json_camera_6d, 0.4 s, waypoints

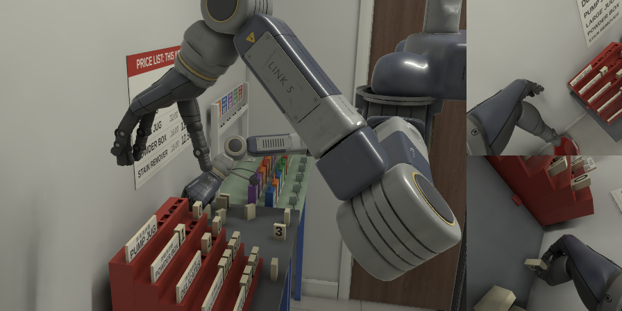R -117 180 1324, -41 79 46, -44 27 -86, 3, tips 15 32 124, 16 57 125, 6 44 73, -9 40 64, -21 39 58. L -93 5 659, 1 96 30, 92 11 -37, 96, tips 15 12 123, 21 -106 124, 4 -106 125, -13 -107 122, -28 -104 102. Base. Camera 610, 0 -96 -30
{"right": {"position": [-0.117, 0.180, 1.324], "rotation": [0.798, 0.555, -0.236, -0.439, 0.266, -0.858], "gripper": 0.003, "thumb": [0.015, 0.032, 0.124], "index": [0.016, 0.057, 0.125], "middle": [0.006, 0.044, 0.073], "ring": [-0.009, 0.040, 0.064], "little": [-0.021, 0.039, 0.058]}, "left": {"position": [-0.093, 0.005, 0.659], "rotation": [0.387, -0.275, 0.880, 0.922, 0.110, -0.371], "gripper": 0.096, "thumb": [0.015, 0.012, 0.123], "index": [0.021, -0.106, 0.124], "middle": [0.004, -0.106, 0.125], "ring": [-0.013, -0.107, 0.122], "little": [-0.028, -0.104, 0.102]}, "base": [0.000, 0.000, 0.000]}

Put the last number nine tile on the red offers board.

{"right": {"position": [-0.113, 0.128, 1.299], "rotation": [0.777, 0.565, -0.275, -0.485, 0.260, -0.835], "gripper": 0.000, "thumb": [0.016, 0.040, 0.122], "index": [0.017, 0.051, 0.123], "middle": [0.006, 0.044, 0.069], "ring": [-0.009, 0.040, 0.060], "little": [-0.020, 0.040, 0.055]}, "left": {"position": [-0.093, 0.005, 0.659], "rotation": [0.387, -0.275, 0.880, 0.922, 0.111, -0.371], "gripper": 0.096, "thumb": [0.015, 0.012, 0.123], "index": [0.021, -0.106, 0.124], "middle": [0.004, -0.106, 0.125], "ring": [-0.013, -0.107, 0.122], "little": [-0.028, -0.104, 0.102]}, "base": [0.000, 0.000, 0.000]}
